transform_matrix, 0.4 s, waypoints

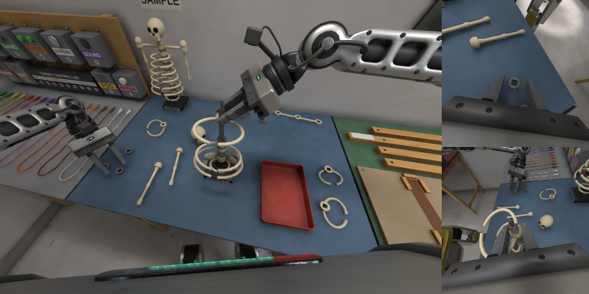R 383 -27 242, 1 77 -64, 100 -1 0, 26. L 389 338 35, -50 -40 -77, -63 78 0, 45. Base. Head -4 53. Camera 114 -5 471, 60 -4 -80, -7 -100 0
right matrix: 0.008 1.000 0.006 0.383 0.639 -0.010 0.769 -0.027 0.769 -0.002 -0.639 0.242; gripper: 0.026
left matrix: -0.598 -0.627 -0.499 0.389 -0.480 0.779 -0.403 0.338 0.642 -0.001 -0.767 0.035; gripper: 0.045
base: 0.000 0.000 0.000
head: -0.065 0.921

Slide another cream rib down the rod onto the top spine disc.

right matrix: 0.014 1.000 0.013 0.383 0.643 -0.019 0.765 -0.027 0.765 -0.002 -0.644 0.176; gripper: 0.016
left matrix: -0.598 -0.627 -0.499 0.385 -0.481 0.779 -0.403 0.335 0.641 -0.002 -0.767 0.019
head: -0.065 0.904
